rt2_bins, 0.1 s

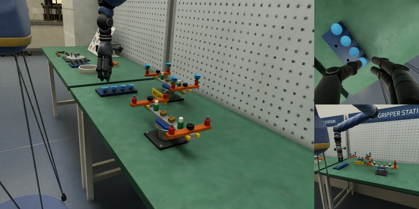R 496 81 113, 1 -1 -100, -61 -79 0, 23, tips 0 -24 177, 15 22 178, -15 22 178. Base. Camera 152 -1046 446, 46 80 -38, 88 -48 6

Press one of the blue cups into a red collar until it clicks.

0 127 133 126 128 128 129 216 128 128 128 128 128 128 128 128 128 128 128 128
